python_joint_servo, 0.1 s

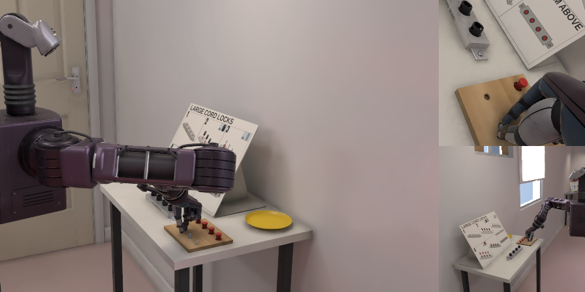R joints 93 50 -115 134 37 -62 81, 422 -94 24, 0 0 -100, 94 34 0, 0, tips 12 32 105, 13 48 106, 5 37 62, -8 34 56, -18 33 50. Torso joints 578. Base. Camera -299 -1129 583, 61 75 -25, 78 -63 2
arm.servo_j([1.615, 0.872, -2.000, 2.335, 0.638, -1.081, 1.416])
arm.gripper.move(0.000)
arm.move_thumb(0.012, 0.032, 0.105)
arm.move_index(0.013, 0.048, 0.106)
arm.move_middle(0.005, 0.037, 0.062)
arm.move_ring(-0.008, 0.034, 0.056)
arm.move_little(-0.018, 0.033, 0.050)
torso.move(0.578)
base.move(0.000, 0.000, 0.000)

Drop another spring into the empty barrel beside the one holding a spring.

arm.servo_j([1.619, 0.871, -1.999, 2.336, 0.643, -1.083, 1.415])
arm.move_thumb(0.013, 0.034, 0.103)
arm.move_index(0.014, 0.044, 0.104)
arm.move_middle(0.005, 0.037, 0.061)
arm.move_ring(-0.008, 0.034, 0.054)
arm.move_little(-0.018, 0.033, 0.049)
